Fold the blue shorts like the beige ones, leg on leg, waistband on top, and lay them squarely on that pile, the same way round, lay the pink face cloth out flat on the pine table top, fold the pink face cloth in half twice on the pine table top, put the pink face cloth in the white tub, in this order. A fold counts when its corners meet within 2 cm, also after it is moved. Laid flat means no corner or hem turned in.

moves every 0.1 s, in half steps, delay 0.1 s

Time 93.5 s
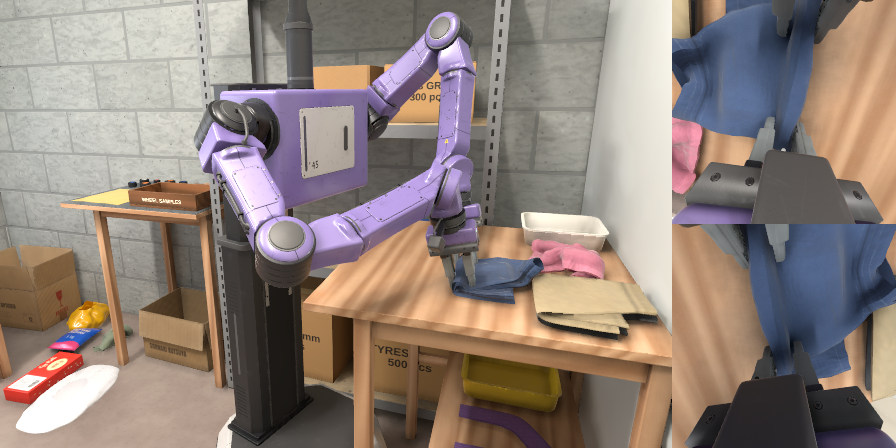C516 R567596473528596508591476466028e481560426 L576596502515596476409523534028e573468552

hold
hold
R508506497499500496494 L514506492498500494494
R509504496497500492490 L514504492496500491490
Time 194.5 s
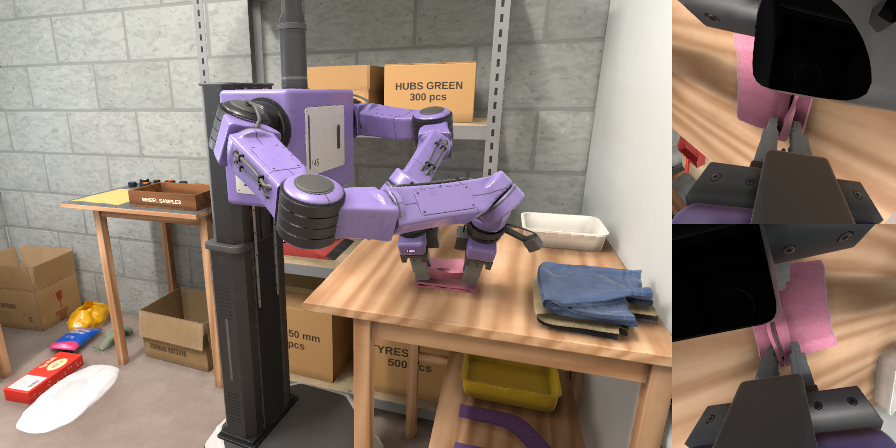C516 R570591474500587549525453584030e492540415 L547591479527587541475547415030e560521533

R493484480477500506508 L493484480477500506508
R495484479474500508500 L493484480474500508500
R495480482470500509500 L495480482470500509500
R496474483466500511500 L496474483468500510500
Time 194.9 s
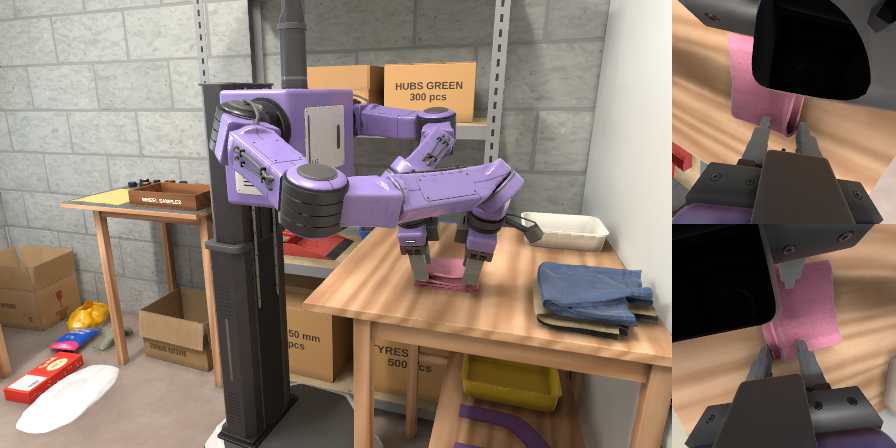C516 R569589470497592539526463589038e494536414 L546588476524592531474536411038e563521535

R496464488464500511500e535456512 L496466488465500510500
R498454494462500512500 L498454494464500511500
R500452497467500509500 L499452498468500510500
R500464500477500506500 L501464502477500506500
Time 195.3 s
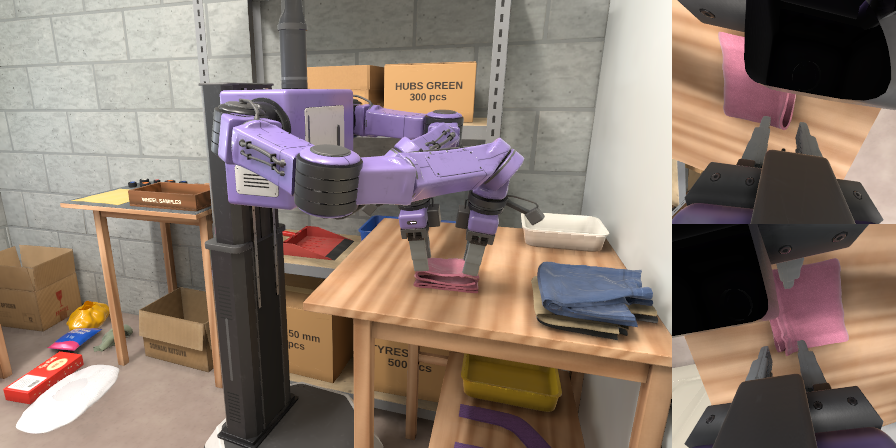C516 R568583469492597521528482594038e499529416 L545583474519597513472518406038e568523542

hold
hold
hold
hold
